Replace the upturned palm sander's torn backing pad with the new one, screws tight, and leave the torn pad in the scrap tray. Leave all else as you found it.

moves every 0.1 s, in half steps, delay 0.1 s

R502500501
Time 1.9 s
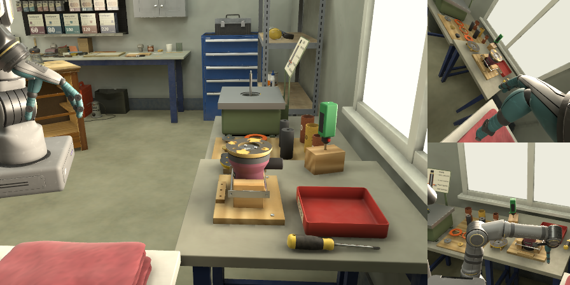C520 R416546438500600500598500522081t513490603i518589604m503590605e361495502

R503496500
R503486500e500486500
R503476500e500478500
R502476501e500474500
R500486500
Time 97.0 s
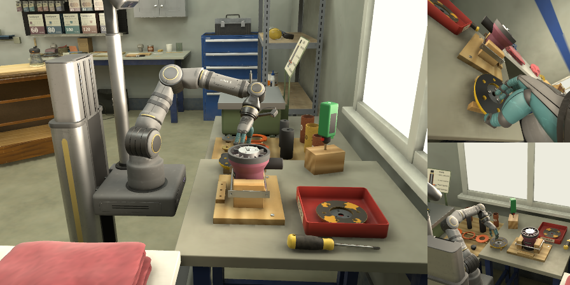C520 R523612552494599488450487414043t513512604i517567605m503567606e461559597

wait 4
R500500497
R500500497502500501500
hold
hold
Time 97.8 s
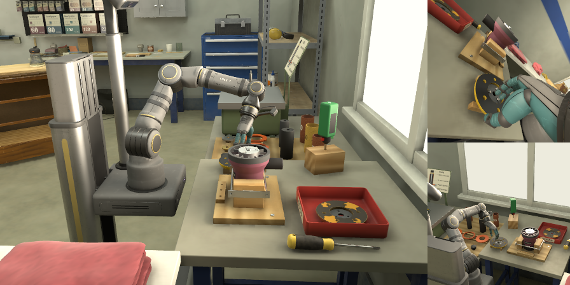C520 R523612552495599491450490414043t513512604i517567605m503567606e460558596

hold
R498510496
R497522495
R497532495
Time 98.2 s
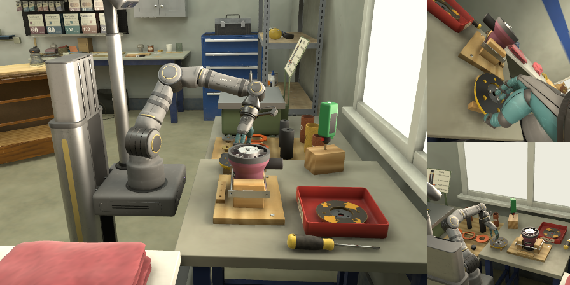C520 R523613552495599491450490414043t513512604i517567605m503567606e461558596

R498532496
R500524497
hold
R501506498500500500500
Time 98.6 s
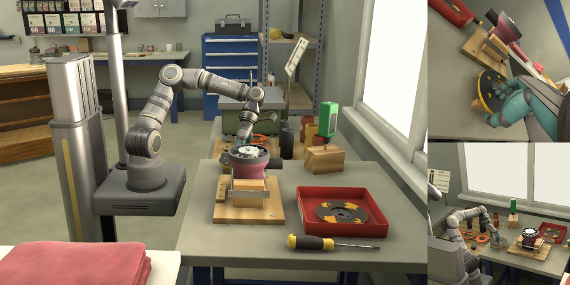C520 R523617551495599491450490414043t513512604i517567605m503567605e461559597

hold
hold
Rt500503500i500497500m500498500
Rt500505500i500495500m500496500
hold
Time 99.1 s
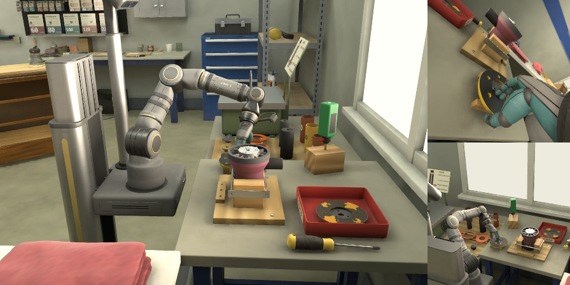C520 R523617551494599490450489414042t513512604i517567605m503566605e461559597

Rt500504500i500495500m500496500
Rt500499500m500496500
hold
Ri500495500m500501501
Ri500495500
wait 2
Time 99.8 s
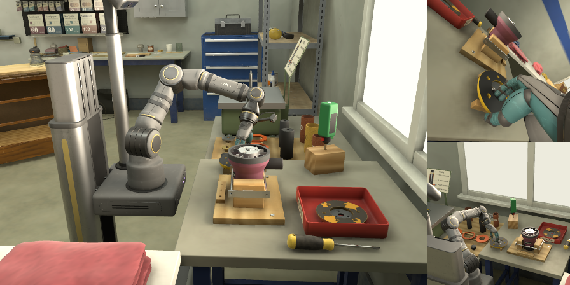C520 R523617551495599490450489414037t513514604i517563605m503563605e461559597

hold
Ri500494499
hold
Rt501507499i500495499m500498500
Rt501515497i500492498m500496499
Rt502521496i500488498m500493499
R503502500i500489498
R501496498t501519495i500486497
R501488498t501519495m500493498
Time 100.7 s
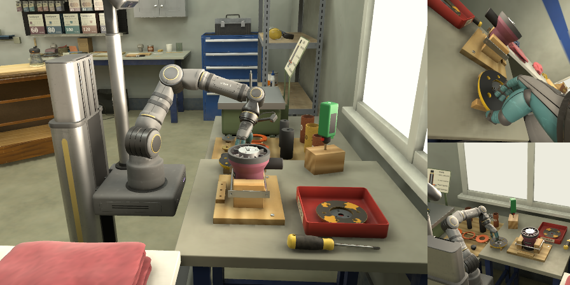C520 R523617551495599490450489414029t513518604i518559605m503561605e461559597

R501476498
R500468500
R500464500
R501466498
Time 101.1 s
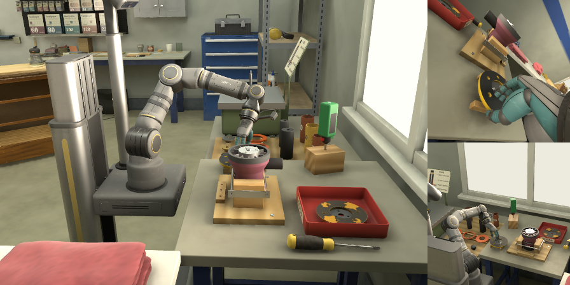C520 R523615551495599491450489414028t513519604i518559605m503561605e461558597

R500474497
hold
hold
hold
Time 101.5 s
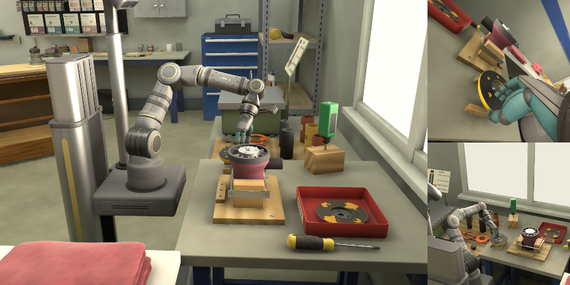C520 R523610551495599491450490414028t513519604i518559605m503561605e460557596

hold
R501480498
R501458498
R501422498499502502500
R503394497
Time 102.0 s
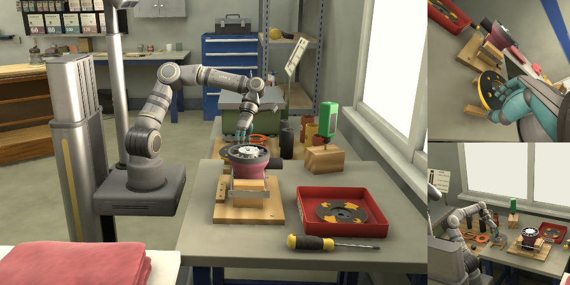C520 R523608551495599491450490414028t513519604i518559605m503561605e460557595

R502374488499504502500
R505368475499504502500
R506380445497506503500
R511402414496508505500
